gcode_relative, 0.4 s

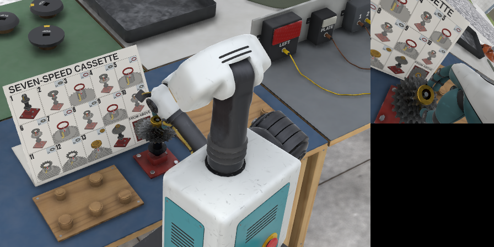R 500 -347 165, 1 -1 -100, 91 -41 2, 43, tips 15 18 125, 24 77 126, 6 76 125, -10 40 66, -21 39 59. Base. Camera -472 590 1296, 52 -56 -65, -71 -70 3

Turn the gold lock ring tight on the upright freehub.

G91 G1 X3.5 Y5.1 Z0.5 A0.0 B0.0 C0.0 S42.7
M100 (index) 0.1 -0.1 0.0
M100 (middle) 0.2 0.6 1.1
M100 (base) -0.1 -0.1 0.0
